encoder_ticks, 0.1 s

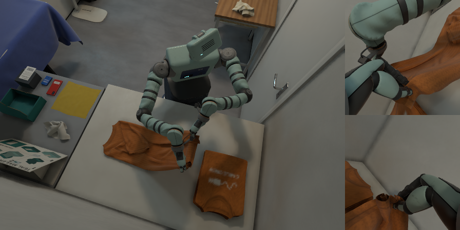R joints 80 50 -28 83 63 -91 75, 731 -238 239, 36 10 -93, 92 -20 34, 0, tips 13 30 105, 18 43 106, 3 42 106. L joints 102 24 -50 86 82 -85 50, 568 -137 238, 27 -7 -96, -57 79 -22, 2, tips 12 -27 105, 18 -42 105, 1 -42 106. Torso joints 153. Base. Camera 896 -350 1315, -40 11 -91, 24 97 1
2958,2614,1733,2996,2768,1013,2897,0,13,30,105,18,43,106,3,42,106,3212,2319,1474,3031,2976,1077,2615,2,12,-27,105,18,-42,105,1,-42,106,153,0,0,2048

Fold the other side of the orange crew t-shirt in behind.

2957,2622,1746,3007,2762,1027,2899,0,15,54,94,16,25,97,4,34,101,3230,2319,1478,3027,2981,1071,2608,0,16,-54,94,15,-25,97,4,-32,101,153,0,0,2048
